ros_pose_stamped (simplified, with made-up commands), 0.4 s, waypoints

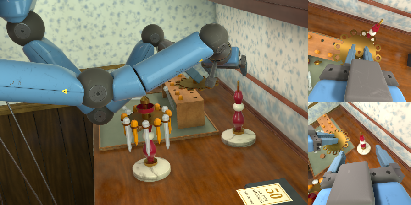R 700 257 311, 14 78 -61, 98 -18 0, 94. L 594 402 243, 60 28 -75, 42 -91 0, 26. Base. Camera 704 -837 637, -20 91 -36, 98 18 -8
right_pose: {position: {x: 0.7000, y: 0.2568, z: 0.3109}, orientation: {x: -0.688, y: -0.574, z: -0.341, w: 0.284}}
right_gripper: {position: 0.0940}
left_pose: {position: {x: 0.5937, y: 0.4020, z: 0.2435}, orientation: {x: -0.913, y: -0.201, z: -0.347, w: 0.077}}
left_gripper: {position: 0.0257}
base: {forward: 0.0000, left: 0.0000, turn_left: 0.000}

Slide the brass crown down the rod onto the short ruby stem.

right_pose: {position: {x: 0.6993, y: 0.2564, z: 0.3113}, orientation: {x: -0.688, y: -0.574, z: -0.342, w: 0.284}}
left_pose: {position: {x: 0.7329, y: 0.3950, z: 0.2713}, orientation: {x: -0.933, y: 0.013, z: -0.360, w: -0.006}}
left_gripper: {position: 0.0098}
base: {forward: 0.0000, left: 0.0001, turn_left: 0.000}
